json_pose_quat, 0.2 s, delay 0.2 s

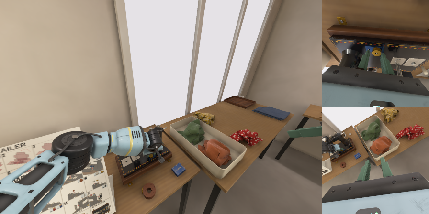R 376 -409 1249, 66 17 -73, 24 -97 -1, 30. L 587 73 890, 35 15 -92, -40 92 0, 31. Base. Camera 117 2 1464, 89 2 -45, 2 -100 0
{"right": {"position": [0.376, -0.409, 1.249], "rotation": [0.049, -0.924, -0.112, -0.363], "gripper": 0.030}, "left": {"position": [0.587, 0.073, 0.890], "rotation": [0.191, -0.199, 0.961, 0.037], "gripper": 0.031}, "base": [0.000, 0.000, 0.000]}

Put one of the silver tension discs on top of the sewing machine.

{"left": {"position": [0.578, 0.075, 0.913], "rotation": [0.184, -0.233, 0.954, 0.030]}}
